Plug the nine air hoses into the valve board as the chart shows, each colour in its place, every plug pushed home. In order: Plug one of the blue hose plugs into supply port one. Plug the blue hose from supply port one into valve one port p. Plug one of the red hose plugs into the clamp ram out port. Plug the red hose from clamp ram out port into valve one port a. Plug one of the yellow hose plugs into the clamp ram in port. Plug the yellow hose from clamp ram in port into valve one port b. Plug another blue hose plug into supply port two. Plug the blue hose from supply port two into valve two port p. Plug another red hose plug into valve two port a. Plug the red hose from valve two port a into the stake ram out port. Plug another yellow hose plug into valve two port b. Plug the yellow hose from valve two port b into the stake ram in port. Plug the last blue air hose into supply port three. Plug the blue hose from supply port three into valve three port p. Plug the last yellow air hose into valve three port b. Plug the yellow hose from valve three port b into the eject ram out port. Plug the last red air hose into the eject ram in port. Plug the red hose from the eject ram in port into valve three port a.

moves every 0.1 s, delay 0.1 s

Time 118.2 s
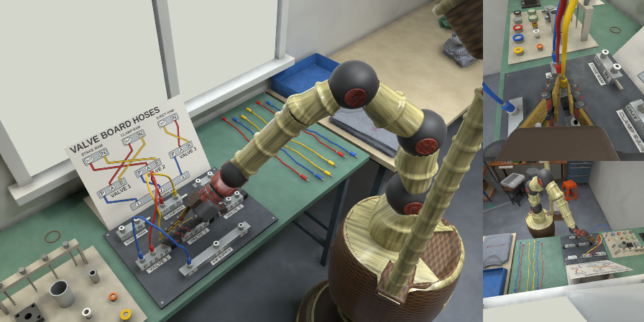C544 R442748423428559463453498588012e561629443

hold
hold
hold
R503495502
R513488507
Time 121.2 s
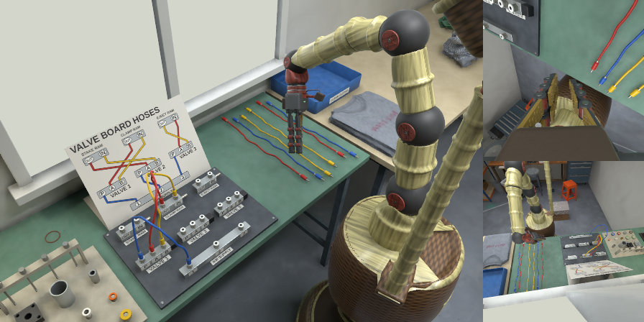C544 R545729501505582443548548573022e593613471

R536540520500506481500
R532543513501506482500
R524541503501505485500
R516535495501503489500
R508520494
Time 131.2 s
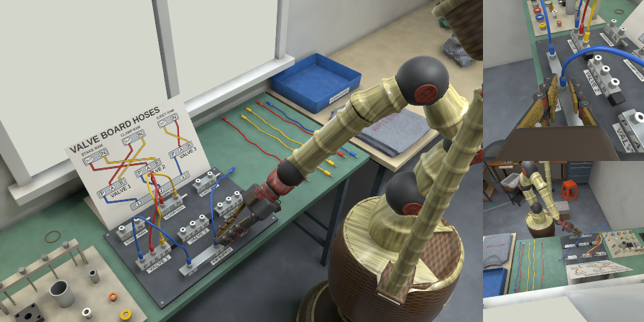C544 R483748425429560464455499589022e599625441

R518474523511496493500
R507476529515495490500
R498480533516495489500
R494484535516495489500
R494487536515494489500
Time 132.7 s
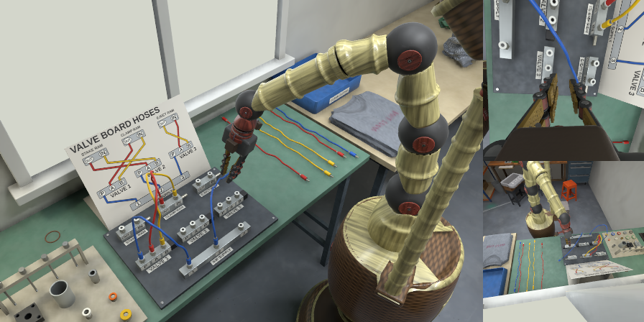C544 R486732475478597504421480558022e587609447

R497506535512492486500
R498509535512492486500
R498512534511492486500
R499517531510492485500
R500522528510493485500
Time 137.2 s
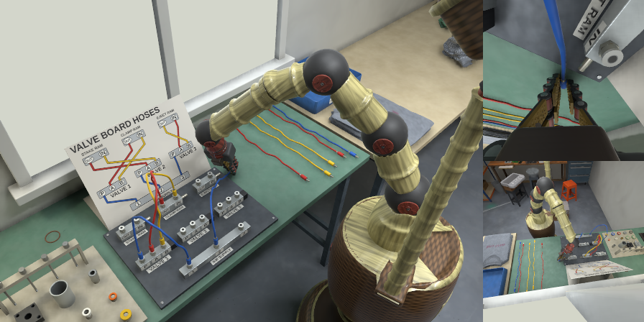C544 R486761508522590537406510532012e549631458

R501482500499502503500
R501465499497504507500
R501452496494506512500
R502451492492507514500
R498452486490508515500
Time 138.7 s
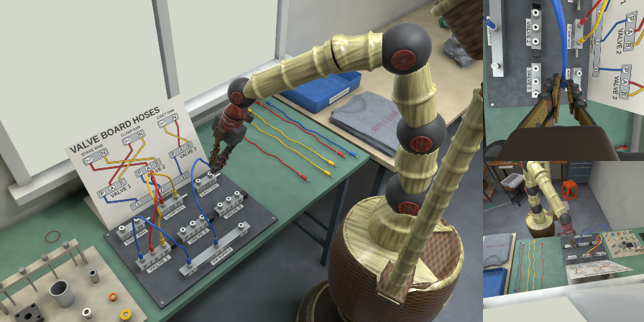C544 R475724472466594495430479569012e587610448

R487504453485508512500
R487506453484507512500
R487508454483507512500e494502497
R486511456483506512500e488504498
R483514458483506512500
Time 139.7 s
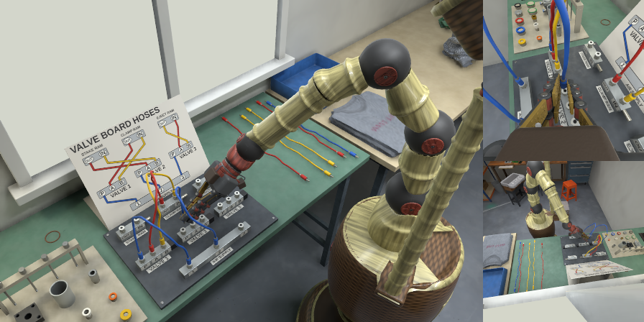C544 R456738435433565465454499589012e577618445

hold
hold
hold
hold
hold
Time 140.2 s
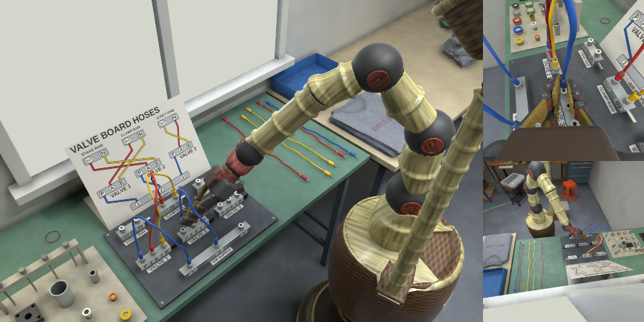C544 R455741435432564465454499589012e574621446

hold
R501499500
hold
hold
hold
R500502499501500499500
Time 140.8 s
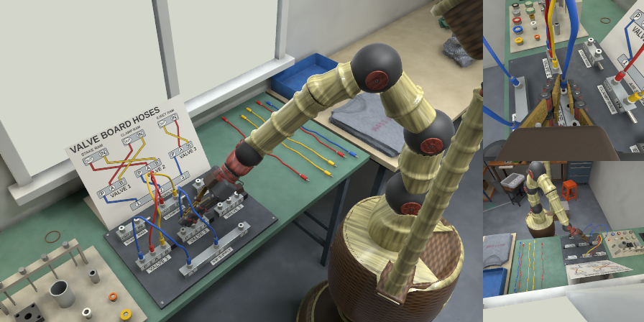C544 R455742435432564465454500589012e574621446

R499506499501500498500e493506499
R500506499501500498500e493506500
R501504500e495505500
R501501501
R502504501
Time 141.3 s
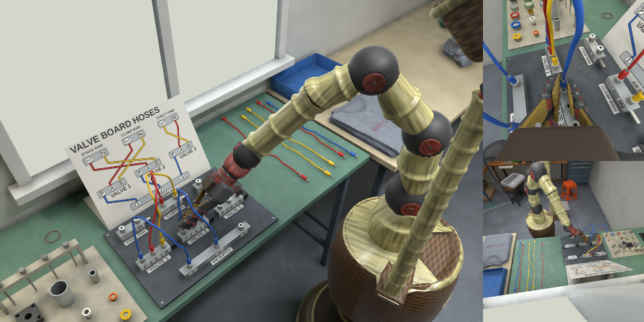C544 R454745435433566466454499589012e572622446

hold
hold
R501500500
hold
R501500500
R501505500
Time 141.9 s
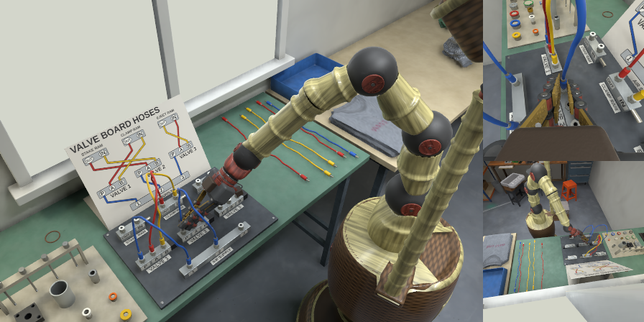C544 R455746435433566466454500589012e572623446

R501510500
R502513500
R502514500
R502513500
hold
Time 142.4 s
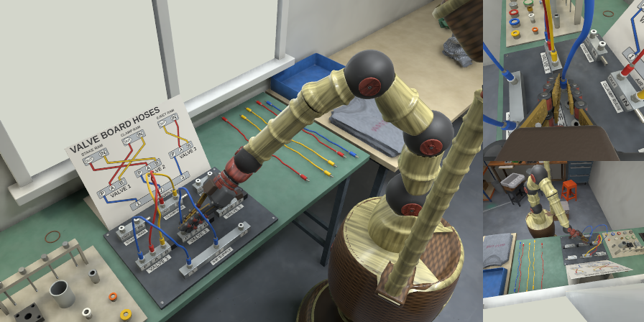C544 R455749435432565465454499589012e570625446

hold
hold
R502503500
R501498500501500498514
R501497500500500498510
hold
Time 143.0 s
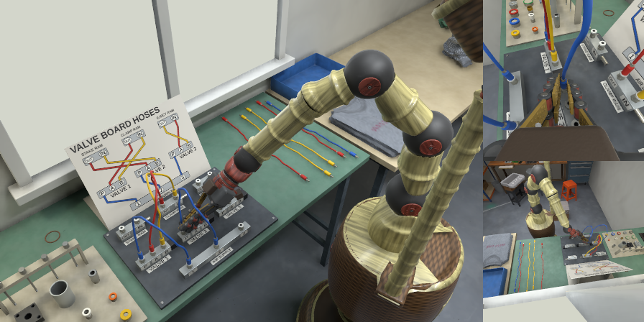C544 R455748435433566465454500589012e570625446

hold
hold
hold
R503496501
R512488506
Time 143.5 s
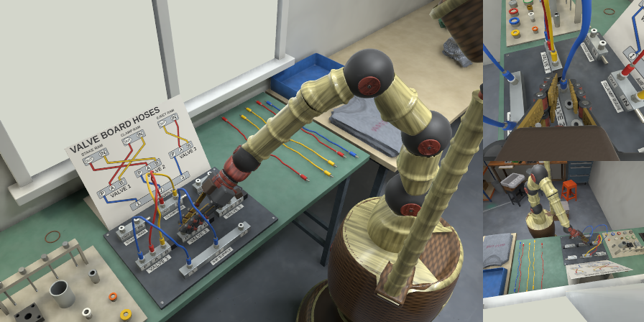C544 R455748435434566465454500589022e570624446

R523478513500501499500
R532471519496503494500
R535471522492504488500
R536476527490506485500
R537480529490507483500
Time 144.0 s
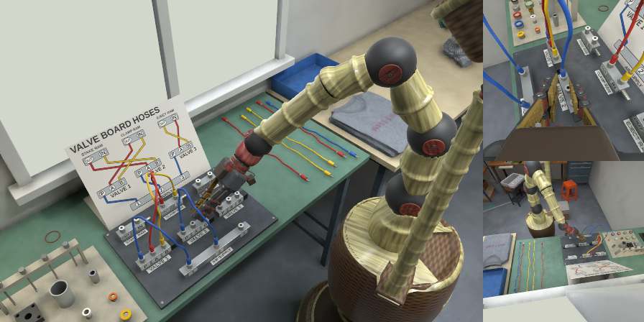C544 R466738441437569464457508590022e582616447

R538482530490507483500
R539485530490507483500
R540488531490507482500
R540490531491507482500
R540492531492507482500
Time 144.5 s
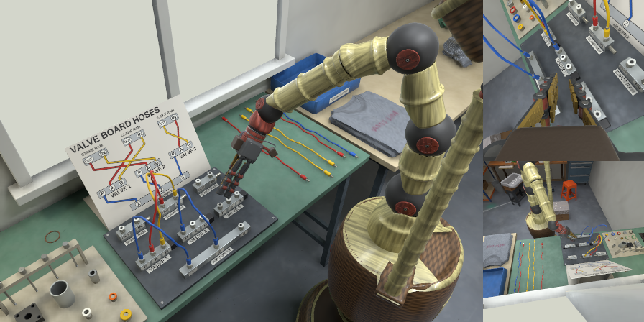C544 R485730457454578458476535590022e592611450

R540493530493508482500
R540494531493508482500
R541496531493508482500
R541498531494508481500e493499516
R540500531494508481500
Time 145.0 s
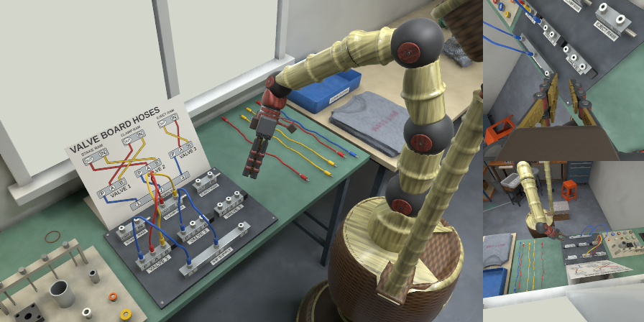C544 R506727472471583452501551586022e595610454

R539501532495508481500
R539505532495508481500
R538506533496508481500
R537509533496508481500
R535513533497508481500
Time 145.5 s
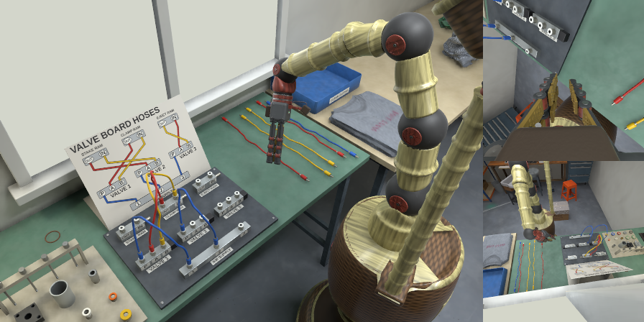C544 R525728489491584446531554578022e592611463

R533516532498508481500
R532521531498507481500
R530526529498507480500
R527533523499507480500
R523538516500507481500
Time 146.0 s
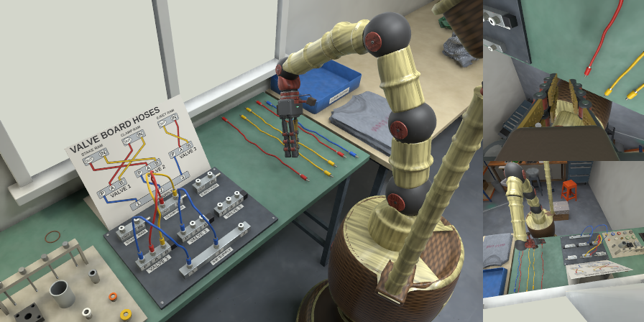C544 R542738505510580441558543569022e585618479

R518538504500506484500
R512534495500504488500
R506521494501502494500
hold
hold
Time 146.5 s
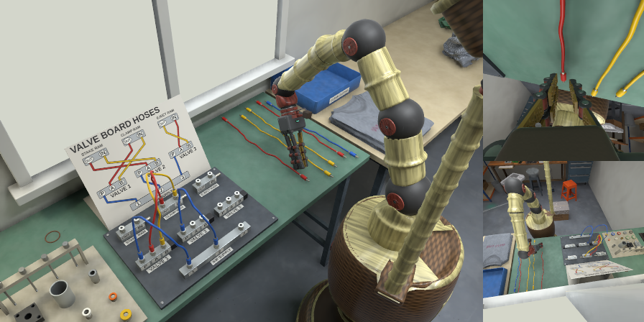C544 R550755508524575439573528563022e577628491

R501498499
hold
hold
hold
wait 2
R502505494
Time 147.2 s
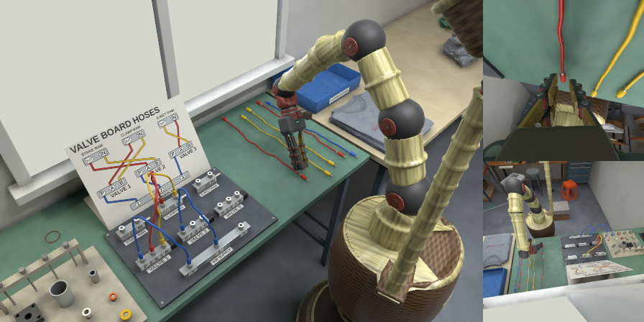C544 R550755508524576439572528563022e577627490

R503510490
R504512489
R504510491
R503507493
R502503495
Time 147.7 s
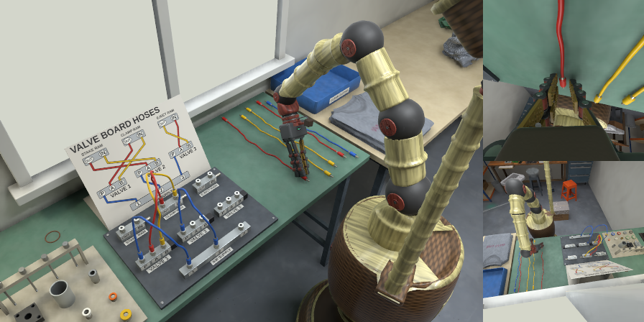C544 R551761504524576439572528563022e576628491

hold
hold
R501501497500500500478
hold
hold
hold
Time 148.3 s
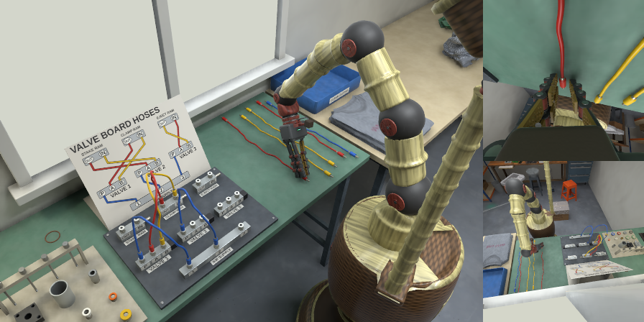C544 R551761503524576440572527563022e576628490

hold
R501501497
hold
hold
hold
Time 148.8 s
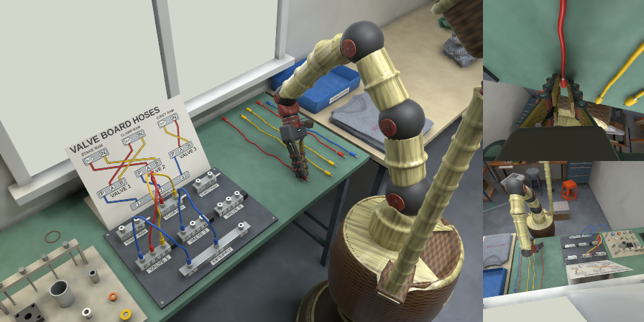C544 R551761503523576440572528563013e576628490

hold
hold
hold
R502486498500499502500
R502470495500497505500
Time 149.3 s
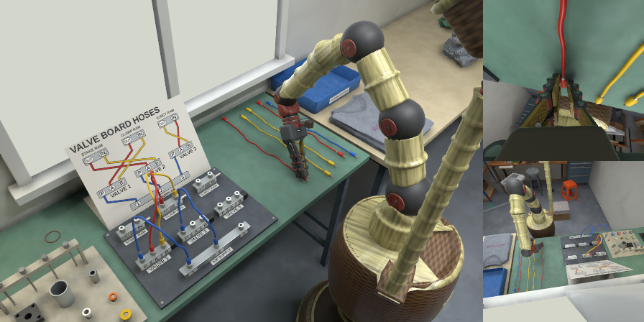C544 R551761503523576439572528563012e577628490

R500455491501496511500
R498451484500494515500
R495453477500493517500
R491457471500493517500
R487463465501493518500
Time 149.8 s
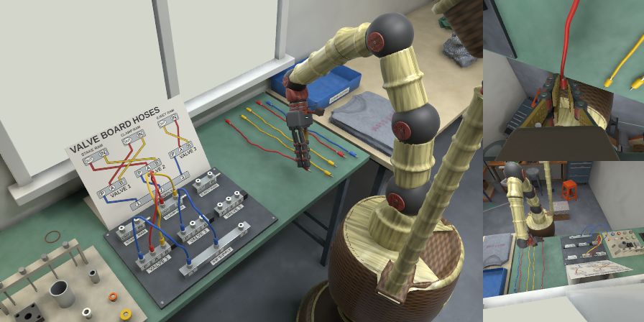C544 R551743498514580442562539568012e589616474

R485469460501493518500
R483475457501493518500
R480480456502492518500
R478484456502492518500
R475488456502493518500
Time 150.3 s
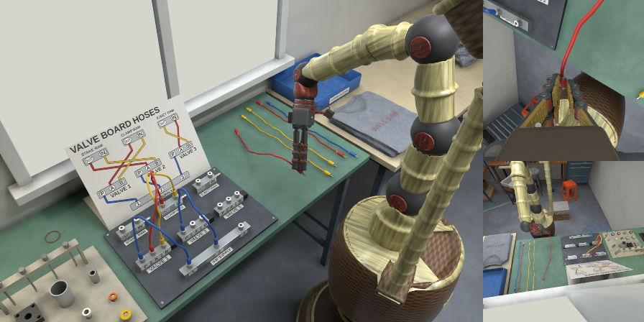C544 R542727477494584446535553578012e604607451

R472491457503493518500
R470493459504493518500
R466494463504493518500
R463495467504493518500
R459496471505493518500
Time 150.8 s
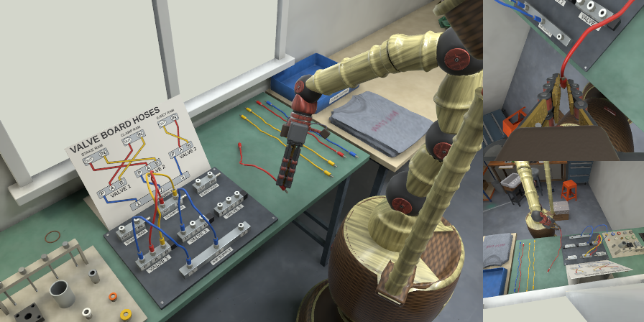C544 R527723455475583450507553585012e615606440

R456497476505493518500
R454498480506493518500
R452499485506493518500
R451501489507494518500e477502508
R449502493508494518500e472503509
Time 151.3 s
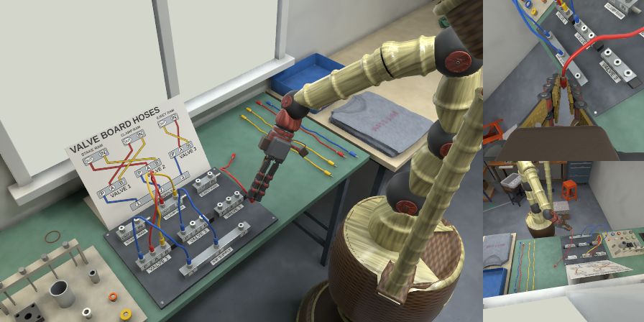C544 R504722443458578454481542589012e611607441

R449504496508494518500e468506509
R449505498508494518500e466508509
R450508500509495517500
R452511502509496517500
R459519502509496516500
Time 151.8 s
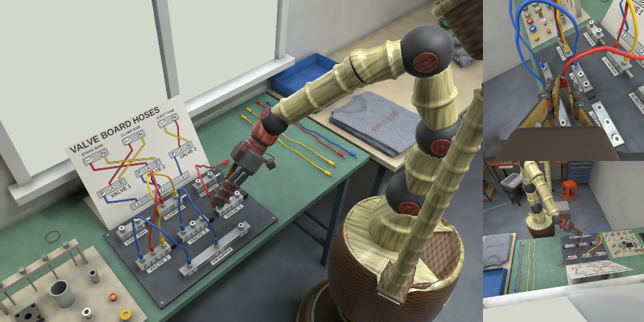C544 R477726440441570459461520590012e595610445

R469527502509496515500
R482530501506498510500
R493527502503500505500
R500516501
hold
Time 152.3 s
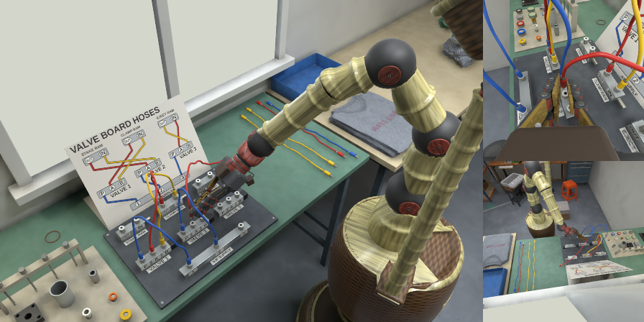C544 R462739441430561463454501589012e581619448

hold
hold
hold
hold
R501498501
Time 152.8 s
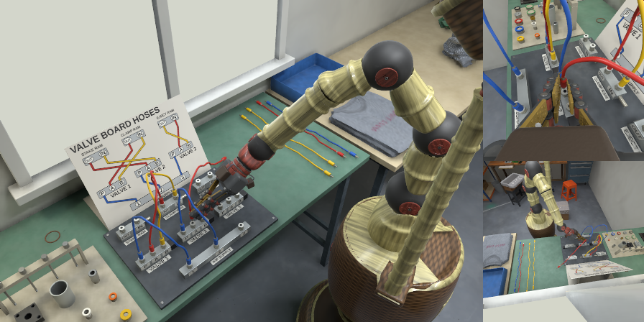C544 R463740441430561464455501589012e580620448

hold
hold
R501498501
hold
hold
hold
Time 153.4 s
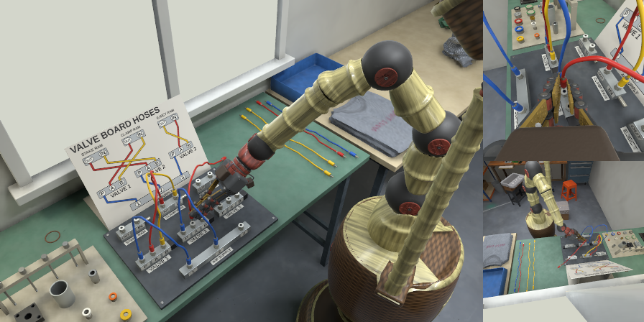C544 R463740441430561464455501589012e580620448

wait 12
R502503500501500501500
R502507500501500502500
R501507500
R501504501
R501503501
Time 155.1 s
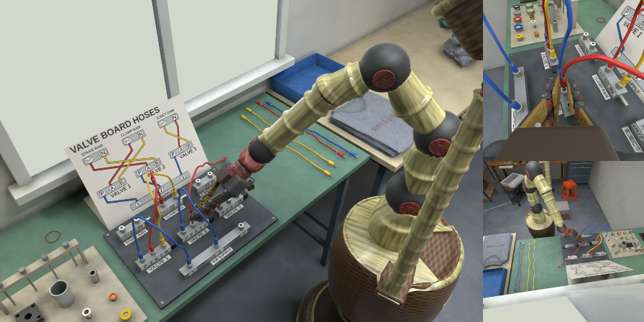C544 R463743441429560464455499589012e579622448

R502504500
R502502500500500501500
hold
hold
hold
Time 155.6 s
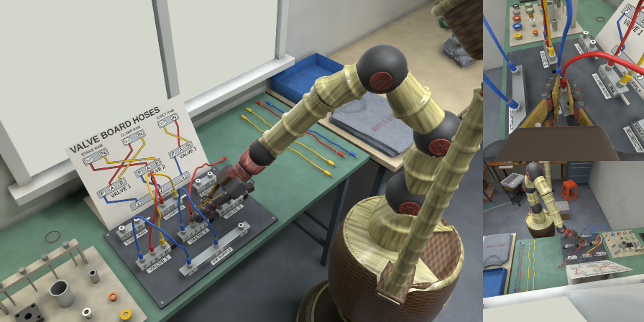C544 R463745441428560464455499589012e578623449

hold
R502504500
R502510500
R502514500
R503513500
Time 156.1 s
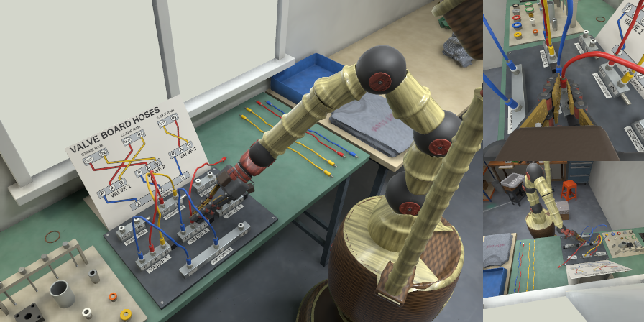C544 R463746441428559464455499589012e577624449

R503512500
hold
hold
hold
R502503500
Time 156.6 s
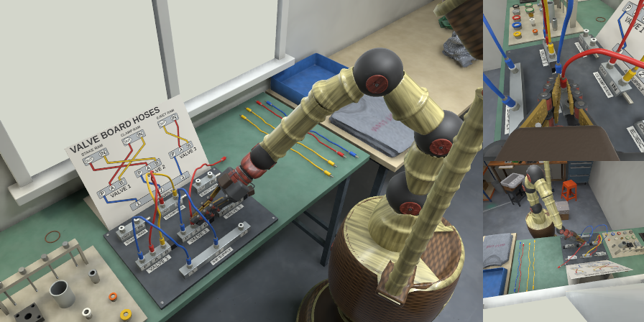C544 R463748441427558464455498589012e576626449

R501498500501500497515
R501497500501500498510
hold
hold
hold
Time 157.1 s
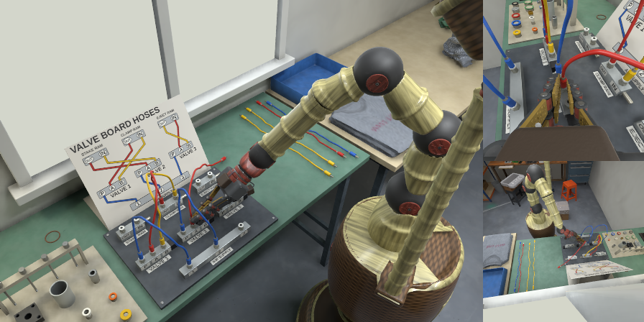C544 R463748441428560464454499589012e576625449

hold
hold
hold
R503496501
R512489506
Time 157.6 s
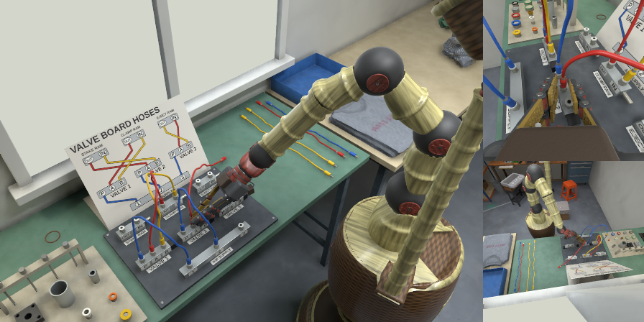C544 R463748441428560464454498589022e576625449

R522480512501500499500
R525473520506499496500
R521471525511497492500
R512473532514496490500
R505476537515495489500
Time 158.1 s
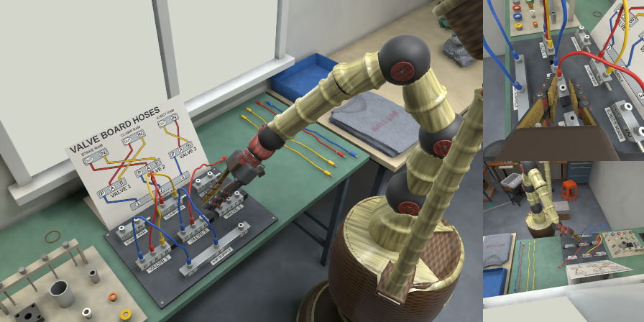C544 R472736450434568469452493587022e588617448

R502479540516495488500
R502479541516495488500
R503480541515495488500
R503481541515495488500
R503484542515494487500
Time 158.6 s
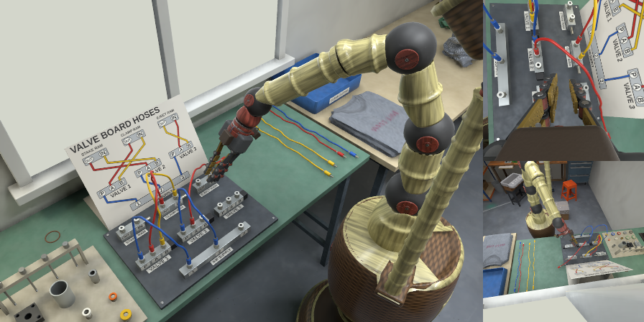C544 R473726470452586484441482579022e590610449

R503486542515494487500
R504491543514494487500
R504495543514494487500
R504501543514494486500
R503507542513494486500
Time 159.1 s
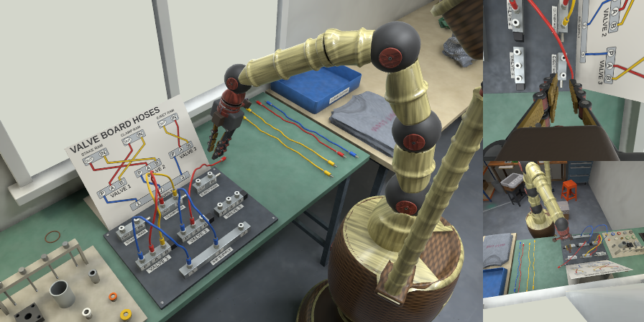C544 R475722492473596502428479566022e583611452

R503515539513493486500
R503521535512493486500
R502527530512493485500
R502531527512494485500
R502535524512493485500
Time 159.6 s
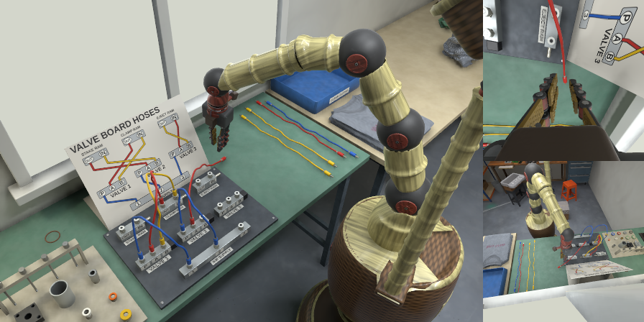C544 R476732510497598520416487552022e568619459

R503537520511493485500
R503537515509494487500
R502533511507496490500
R503520507
hold
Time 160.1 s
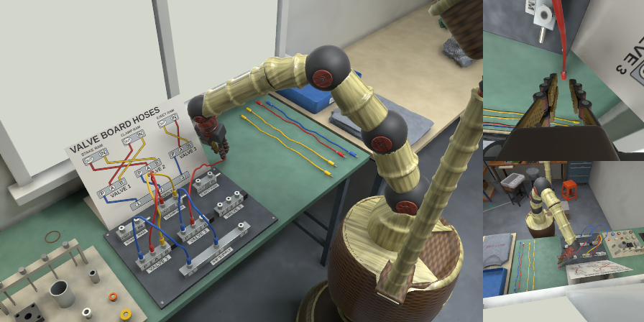C544 R476750518517592535410500543022e551630462

R502498500
hold
hold
hold
hold
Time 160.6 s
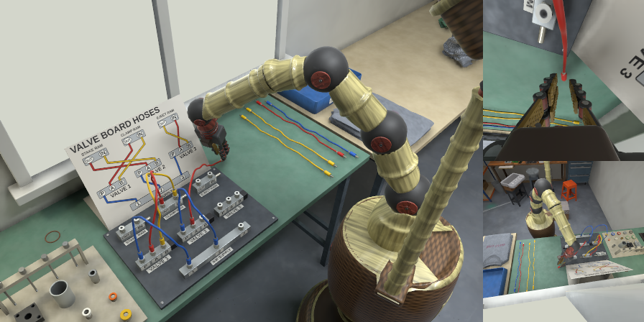C544 R476751519516592535410500543022e549631463

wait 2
R502507503
R503515506500501500500
R504519508
R503515508
R504511505
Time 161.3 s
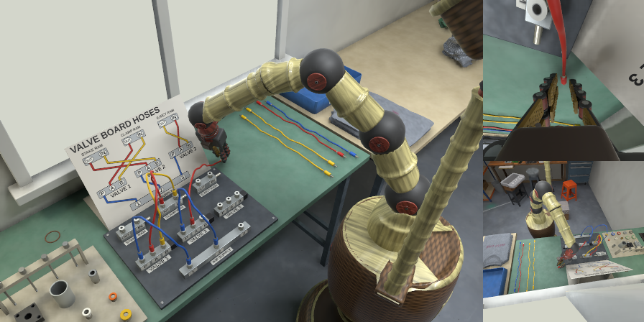C544 R477756520517592535410500544022e547634464

R503506503501500500500
R502502501
hold
hold
R501498500500500500478
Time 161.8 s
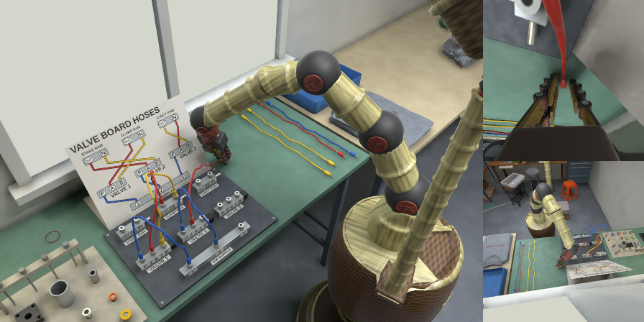C544 R478760522517592536410500544022e546635465

hold
hold
hold
hold
hold
hold
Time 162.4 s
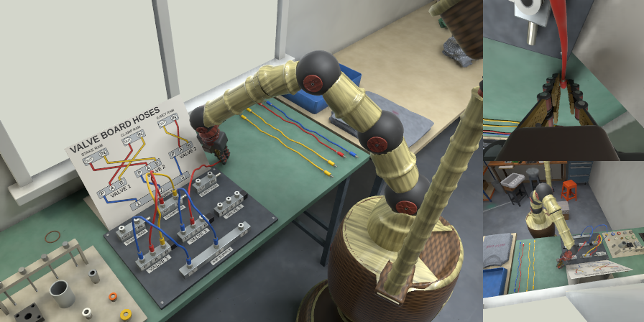C544 R478760522517592536410500544013e546636465

hold
hold
hold
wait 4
R502497500
hold
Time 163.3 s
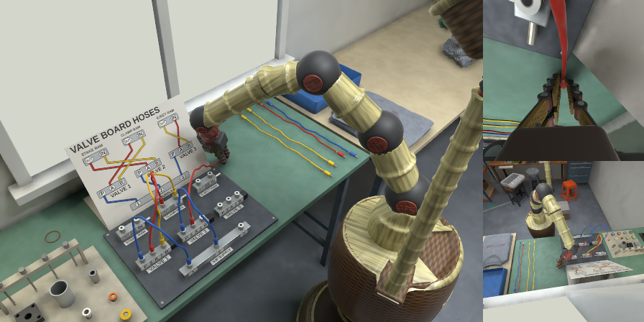C544 R478760522517592536410500544012e546636465

hold
hold
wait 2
R501482500498500502500
R500465499495500503500
R497449495491500505500
